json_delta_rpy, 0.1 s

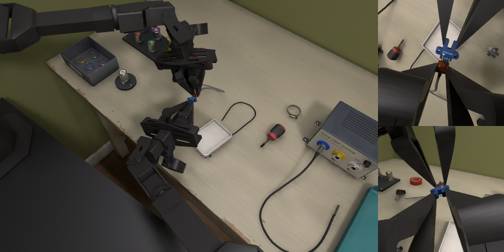R 416 59 154, 98 10 -16, 15 -92 37, 12. L 461 69 160, -2 -40 -92, -18 90 -39, 13. Camera 117 -149 664, 42 29 -86, 57 -82 0

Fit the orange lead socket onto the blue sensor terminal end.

{"right": {"grip": 0.03}, "left": {"position": {"x": -0.5, "y": -0.3, "z": -0.1}, "rotation": {"roll": -0.1, "pitch": 0.1, "yaw": 0.0}, "grip": 0.03}}
